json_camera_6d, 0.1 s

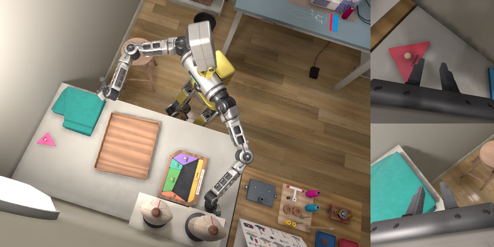R -534 -215 1660, -57 -23 79, 69 -66 30, 33. L 141 569 1517, 0 82 57, -98 11 -15, 33. Base. Camera 1648, 10 -34 -94
{"right": {"position": [-0.534, -0.215, 1.660], "rotation": [-0.450, -0.716, -0.533, 0.689, -0.658, 0.302], "gripper": 0.033}, "left": {"position": [0.141, 0.569, 1.517], "rotation": [0.191, 0.558, -0.808, -0.982, 0.112, -0.154], "gripper": 0.033}, "base": [0.000, 0.000, 0.000]}

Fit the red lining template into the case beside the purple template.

{"right": {"position": [-0.534, -0.215, 1.660], "rotation": [-0.450, -0.716, -0.533, 0.689, -0.658, 0.302], "gripper": 0.033}, "left": {"position": [0.162, 0.565, 1.520], "rotation": [0.321, 0.538, -0.779, -0.942, 0.266, -0.204], "gripper": 0.033}, "base": [0.000, 0.000, 0.000]}
